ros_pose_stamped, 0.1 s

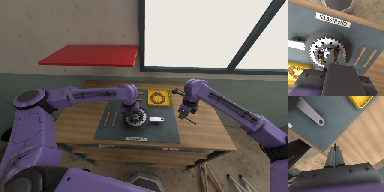R 470 -129 124, 0 0 -100, 89 -45 0, 4. L 419 160 88, 0 0 -100, -24 97 0, 15. Base. Head 13 46. Camera 129 18 599, 68 15 -72, 22 -98 0
right_pose: {position: {x: 0.4700, y: -0.1290, z: 0.1236}, orientation: {x: 0.852, y: 0.523, z: 0.000, w: 0.001}}
right_gripper: {position: 0.0042}
left_pose: {position: {x: 0.4188, y: 0.1595, z: 0.0883}, orientation: {x: -0.119, y: 0.993, z: 0.000, w: 0.000}}
left_gripper: {position: 0.0155}
base: {forward: 0.0000, left: 0.0000, turn_left: 0.000}
head: {pan: 0.220, tilt: 0.800}

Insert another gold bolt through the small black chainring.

right_pose: {position: {x: 0.4699, y: -0.1292, z: 0.1236}, orientation: {x: 0.852, y: 0.523, z: 0.000, w: 0.001}}
right_gripper: {position: 0.0000}
left_pose: {position: {x: 0.4190, y: 0.1595, z: 0.0892}, orientation: {x: -0.424, y: 0.905, z: 0.000, w: 0.000}}
base: {forward: 0.0002, left: 0.0000, turn_left: 0.000}
head: {pan: 0.218, tilt: 0.801}
